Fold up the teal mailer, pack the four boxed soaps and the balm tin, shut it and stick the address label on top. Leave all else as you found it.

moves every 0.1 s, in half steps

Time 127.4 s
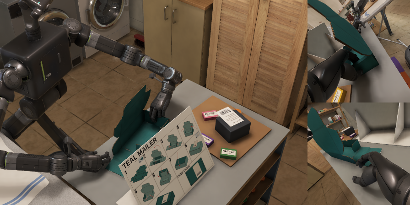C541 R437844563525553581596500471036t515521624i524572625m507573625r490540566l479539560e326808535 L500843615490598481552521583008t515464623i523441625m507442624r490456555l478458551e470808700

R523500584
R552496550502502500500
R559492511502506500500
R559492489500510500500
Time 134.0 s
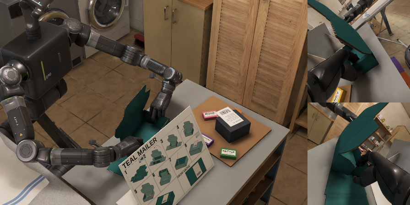C541 R477841565537587534564450559036t515521624i524572625m507573625r490540566l479539560e370818545 L500843615490598481552521583007t515464623i524441625m506442624r490456555l478458551e470808700

R494434499500502498500
R481436484502506498500 L498506504
R461456461504510496500e451486472
R442474439506516495500
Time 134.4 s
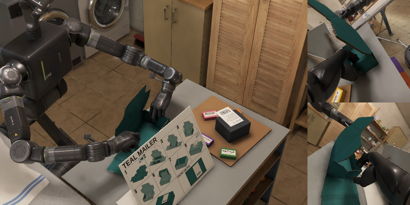C541 R472830560540585533566448555036t515521624i524572625m507573625r490540566l479539560e366814540 L500843615490598481552521583007t515464623i524441625m506442624r490456555l478458551e470808700

R431490424505520494500
R427500420507522489500 L499506506498500504500
R427508420507524489500 L501506508495500506500
R427514420507526489500 L501506510493500509500
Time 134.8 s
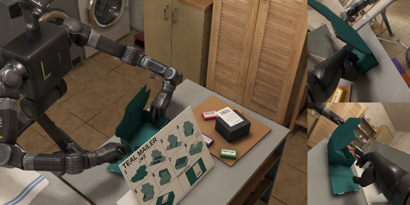C541 R458830543550581530570441541036t515521624i524572625m507573625r490540566l479539560e348815537 L500843616488597478552525582007t515463623i524441625m506442624r490456555l478458551e470809700

R436520429505524490500e422508505 L503508512487500511500
R451536448505516490500e445514513 L503508514479500516500
R472548472503510492500 L506510518473500518500
R490556495503504494500 L506510518472500521500
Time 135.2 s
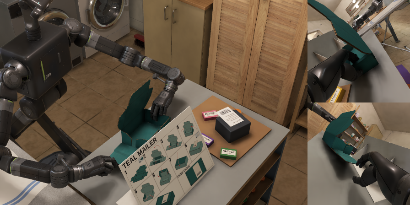C541 R450838534559576527570436532036t515521624i524572625m507573625r490540566l479539560e336818539 L501843617480591464549541577007t515463623i524441625m506442624r490457555l478458551e468811701

R499544506502502496500 L505510514477500516500
R501524506 L501510508489500511500
R500504502 L498508504
hold
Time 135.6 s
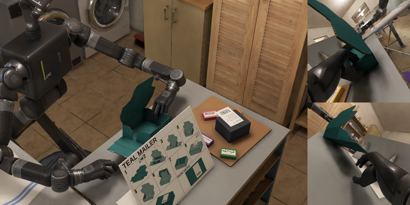C541 R450843534560575527569434531036t515521624i524572625m507573625r490540566l479539560e336822542 L502843618476587456546550573007t515463623i524441625m506442624r490457555l478458551e467813701

hold
R516494523487492491500t500497500i500503500m500503500 L496506498508500499500
R532490543479484484500t500496500i500504500m500504500 L494504497516500495500
R543490551489474491500 L491504493523500490500
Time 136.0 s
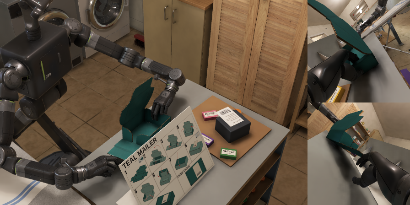C541 R454842539563574525562433541042t514519624i524575625m507576625r490540566l479539560e339824543 L501843617479590461548544576007t515463623i524441625m506442624r490457555l478458551e468813701

R542488541505468506500 L491504491531500487500t504474488
R541476537511460513500 L489504489531500485500
R537462537509456511500 L491504491527500486500
R536454541507460507500 L492506495519500490500i498509497m500510496
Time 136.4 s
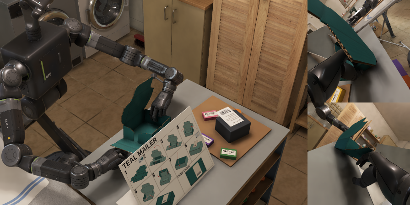C541 R462837547548575545553434553043t514518624i524576625m507576625r490540566l479539560e356821542 L501843616488597478551525582006t515464624i524442624m506444622r490457555l478458551e469810700

R536456547502466504500 L494506499514502495500
R537462551500472502500
R539468553500476500500e567474508
R539478559500478500500
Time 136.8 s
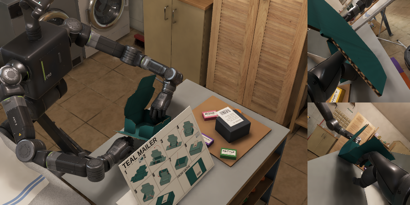C541 R469830557538575554543434561043t514518624i524576625m507576625r490540566l479539560e371815544 L500844616488598481551522583007t516465624i524443624m506444622r490457555l478458551e470808699

R537488557498482500500 Lt503472487i499506498
R524496540m499501499
hold
L494502501504500498500
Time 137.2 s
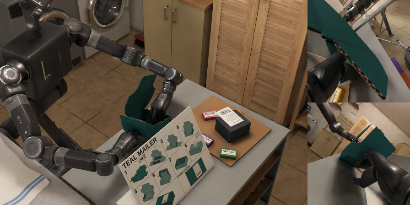C541 R473829564535575556539434564042t514518624i524576625m506574624r490540566l479539560e378814546 L500844616488597481551523583007t516465624i524443624m506444622r490457555l478458551e470809700

Rm500504501 L494502499
Lt502471487m499508497
R493500493500502500500m501505501
R484502473500506500500m501505501
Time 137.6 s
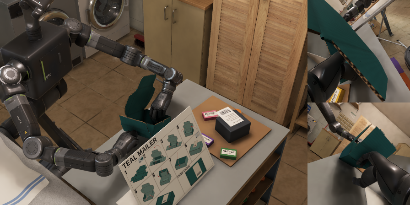C541 R472830563535575556540434564043t514518624i524576625m506576625r490540566l479539560e378814546 L500844616488597481551523583006t515465624i524443624m506444622r490457555l478458551e470809700

R476504454500510500500m501505501
R471506446500512500500 L496500500
R469510448500512500500 L496500500505498494500
R468518453498512500500m500500501 L496500500507496487500
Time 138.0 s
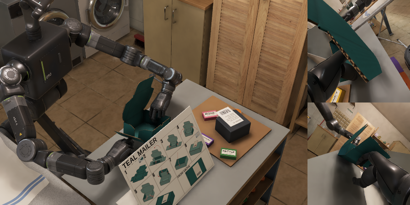C541 R467832552539575553545434560045t514518624i524576625m507579626r490540566l479539560e372814543 L500844615490598482551520584006t515463624i524442624m506443623r490457555l478458551e470809700

R470524460498512500500m500499500 L498502500509494485500
R473528466500514500500 L498502500513494485500
R478528476502514500500 L498504498519496484500e510482497
R480530482502512498500m500499500e468514497 L498506498523498484500
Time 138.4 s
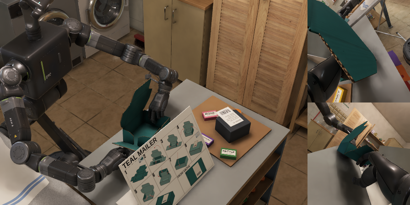C541 R462837545544575550550434556044t514517624i524576625m507578626r490540566l479539560e365817542 L500843615501600491550507587005t515462623i524442624m506443623r490457555l478458551e471807701

R485522489502510498500e476510498 L498510500527498482500
L498516500530498481500
Rm499499500 L500520502527498486500
hold
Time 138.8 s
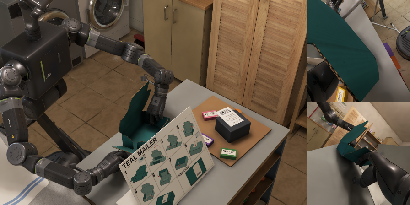C541 R461840544547574549551433553044t514517624i524576625m506576626r490540566l479539560e362818542 L499844614510599507548489587005t515462623i524442624m506442623r490457555l478458551e472803697

L503518508508500497500
L503518510
R502498502m500501499
hold
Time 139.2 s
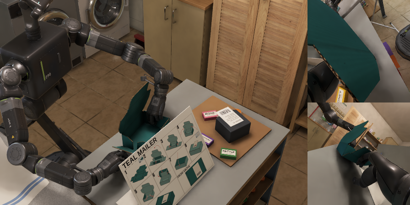C541 R461840544547574549551433553043t514517624i524576625m506576625r490540566l479539560e362818542 L499844614511599508549488587005t515462623i524441624m506442623r490457555l478458551e472802696

R506496497500498500500 L501518506500500500500
R513494493498496500500m501501500 L500518500496500502500
R519492488498494500500 L497518494493500507500
R521490488 L495518490491500507500
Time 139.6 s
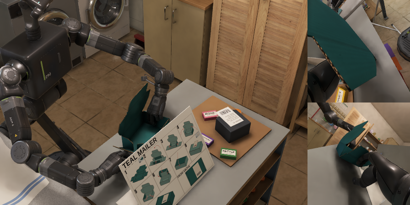C541 R463839543545574550549433555044t514517624i524576625m507576625r490540566l479539560e367817542 L499844613508600503549493587005t515462623i524442624m506443623r490457555l478458551e472803697

R522482500500490502500 L493518491493500507500t503475488i497511496m500510496
R522470518498484502500m500501501
R525462534498480502500
R526464542498480502500 L496516498500502500500
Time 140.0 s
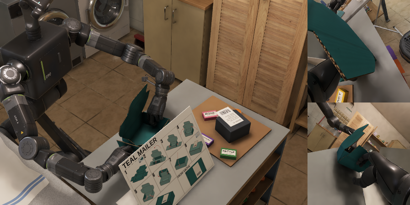C541 R468833547539575553544434560044t514517624i524576625m507576626r490540566l479539560e375812543 L499844612506600500549497587005t516463623i523443624m506444622r490457555l478458551e472804697

R528470546498482502500m500501500
R530474548498482500500
R530482548500484500500
R530490550500484500500m500502500
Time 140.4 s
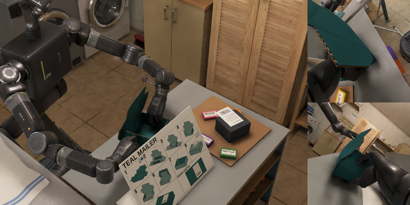C541 R473829556532575557537434566044t514517624i524576625m507576625r490540566l479539560e384808546 L499844612506600499549497587004t516462623i523443624m506444623r490457555l478458551e472805697

R519496538500490500500
hold
hold
R500500502i501503500
Ri501504501
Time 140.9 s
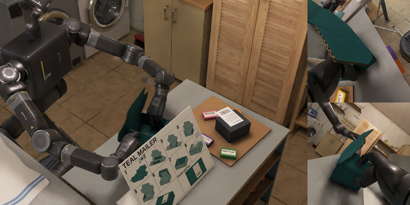C541 R475829559531575558535434567043t514517624i523574625m507577625r490540566l479539560e388807549 L499844612506600500549497587004t516462623i523443624m507444623r490457555l478458551e472805696

hold
R505502506498498500500i500505501
R517512517496492502500m500499500
R527522528490488505500i500506500
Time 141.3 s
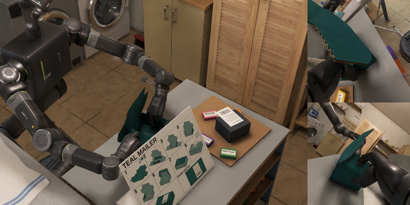C541 R476830560529576558534435568043t514517624i524574625m507577625r490540566l479539560e390805550 L499844611507600500549497587004t516462623i523443624m507444623r490457555l478458551e472804696

R525530534481492510500
R515536531469498515500
R508536523456500520500i500499500e487500487 Lt503476490i498511496
R506530518454500520500i500497500m500502501e493490487
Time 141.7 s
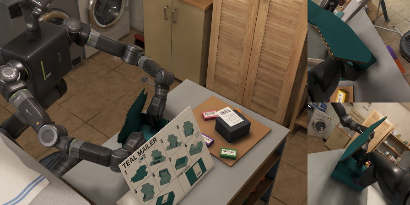C541 R479836565520588544536452580045t514517624i524579625m507576625r490540566l479539560e394803552 L499844611507600500549497587004t516462623i523442624m507444623r490456556l478458551e472805696

R503518510469500515500
hold
hold
R498506500492500501500t501501500
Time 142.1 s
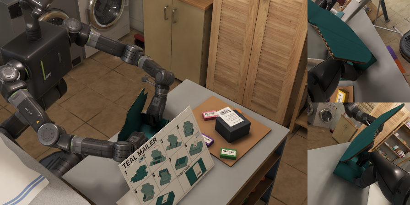C541 R479839566514594532539465585045t514517624i524577625m507578625r490540566l479539560e394802551 L499844611507600500549497587004t516462623i522443624m507444623r490456556l478458551e472805696

R496512500484502501500t501505500
R496514500478502502500
R496514500480502502500t500504500
R496514500480500502500t500503500
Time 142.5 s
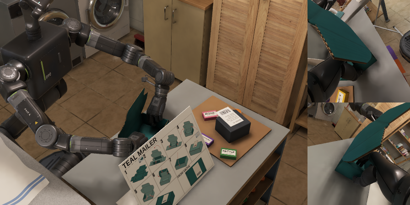C541 R479841566514597520540476589040t515522624i524577625m507577625r490540566l479539560e392802549 L499844611507600500549497587004t516462623i522442624m507444623r490456556l478458551e472805696

R496516498480500504500t500503500
R496516498480500504500t500503500
R496516500480502504500t500503500
Rt500503500
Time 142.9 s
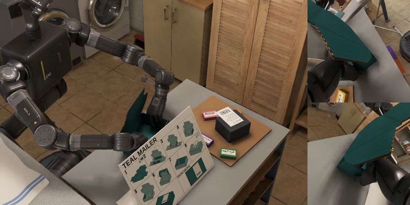C541 R479843565513599507540489591037t515525624i524577625m507577626r490541564l479539560e391802548 L499844611507600500549497587004t516462623i522442624m507444623r490456556l478458551e472805696

Rt500503500
R496512498t499503500
Rt500503499i500498500m500497499
Rt500505499i500496500m500496499r500500501l500501498
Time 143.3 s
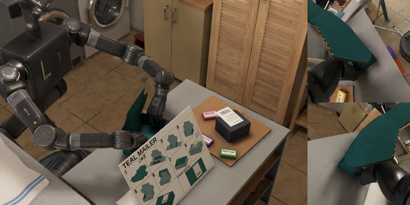C541 R479843565512599505541491591035t515527624i524577625m507577625r490541564l479539560e391802548 L499844611507600500549497587004t516462623i522442624m507444623r490456556l478458551e472805696

R496512498502500500500t500506499m500496499r499500500
R494510497512500497500t500506499l500501498
R494508495523500492500t501508498i499496499m500497499r500499500l501500498
R493506493533500487500t501509498m500497500r501500499 Lm499510495
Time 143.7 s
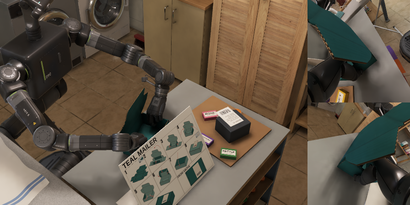C541 R478843565515598511540484590031t515528624i524575625m507574625r489541562l478540557e389803548 L499844611507600500549497587004t516462623i522442624m507444623r490456556l478458551e472805696

R493504491535500485500t502511497i500495499l501500498
R493504493535500485500t502511497m500496499r500500499
R495502494535500485500t502511497i500495500m500495499
R495500494535500487500t502511497i499494499m499494498r500500499l500501499
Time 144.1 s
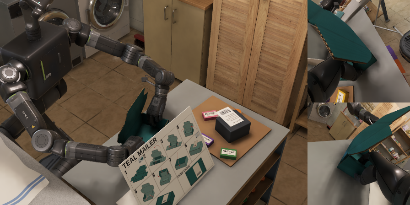C541 R478843564525591532537460584026t514532623i524573625m507572625r490542561l479540556e387808549 L499844611507600500549497587004t516462623i522443624m506444623r490456555l478458551e472805696

R496498496533500487500t503512497i499494499r500500499
R498496500521500490500t503512497i499494499m500494499r500500499l500500499
Rt503513497i499494499m500494499r500500499l500500499
R501494506504500498500t504514496i500494499m500493499r500500499l500500499
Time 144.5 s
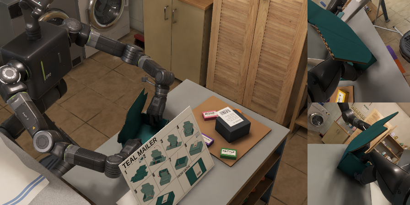C541 R477843563530584545534447577019t514535623i523569625m506569625r490542560l478540555e388810550 L499844611507600500549497587004t516462623i522443624m506444623r490457555l478458551e472805697

Rt504515495i500493499m500493498r500500499
Rt504517494i500493498m500492497r500501499l500501499
Rt503515495i499494499m500494498
R503498510488500505500t501506499i500499500m500499500r499500500l501500500
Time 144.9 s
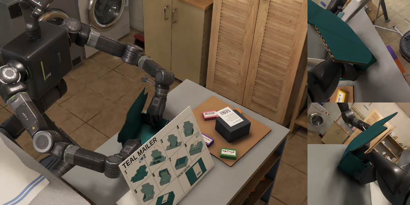C541 R477843563530584545535447577014t515537623i523565624m506566624r490542559l478541553e388810550 L499844612507600500549497587004t516462623i522443624m506444623r490457555l478458551e472805697

R505498514471500515500t500498500i500502500m500502500r500499501l500499501
R508498517458500520500t500498500i500503500m500503500e500472482
R508502517454500522500t500498500i500503500m500503500
R505506514454502522500i500503500m500503500
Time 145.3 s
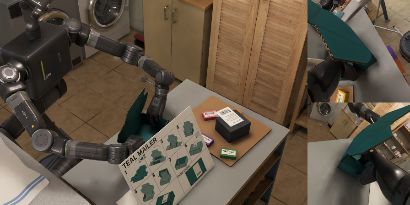C541 R478843564520595522539471587023t514532623i523569625m506569624r490541559l478540554e388806547 L499844611507600500549497587004t516462623i522443624m506444623r490456555l478458551e472805696

R505508514454502524500
R505512514452502524500
R505512514454500524500
R503510510467500517500t500502499m499500501
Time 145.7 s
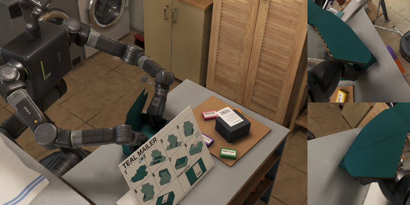C541 R478844565506599490542506590027t514530624i523572624m507572624r490541558l478540554e392799548 L499844611507600500549497587004t516462623i522443624m506444623r490456555l478458551e472805696

R503506506485500507500i500499500
Rt501505498m500499500
hold
Rt501506498i500499500 Lt502477490
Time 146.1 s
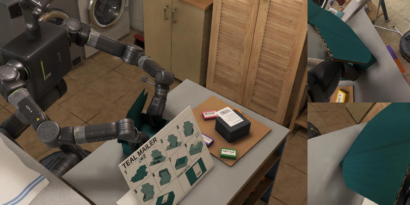C541 R478845565503599483542514590027t514529623i524571625m506571625r490541559l478540554e394798549 L499844611507600500549497587004t516462623i522443624m506444623r490456555l478458551e472805696

R500500502t501498501i500502501m500498501r500499507l501499505
Rt501496501m500496501
Rt501498501m500501500
Rt501511497i500495499m500497498r500500501l501500500
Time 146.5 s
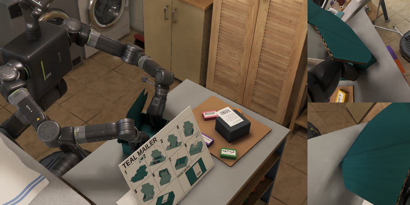C541 R479845566503599483542514590031t515526624i524573625m506570625r490540566l479539559e394798549 L499844611507600500549497587004t515462623i522443624m506444623r490456555l478458551e472805696

Rt502522494i499489498m500491497r500500497l500500497
Rt503528490i499486496m500487495l501500497
Ri499491497r500500497
Rt503529489i499494499m499494498r500500497l501501498
